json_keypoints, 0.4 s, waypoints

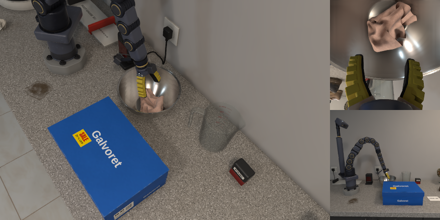R 370 -174 1027, 32 -15 -93, 42 91 0, 62. Camera 436 -775 1733, 0 59 -81, 99 11 8
{"arm": {"points": [331.2, -155.9, 1138.7, 352.6, -210.9, 1026.5, 387.3, -136.9, 1026.7]}}

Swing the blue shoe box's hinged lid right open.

{"arm": {"points": [331.2, -155.9, 1143.1, 352.2, -211.6, 1030.9, 387.6, -135.8, 1031.0]}}
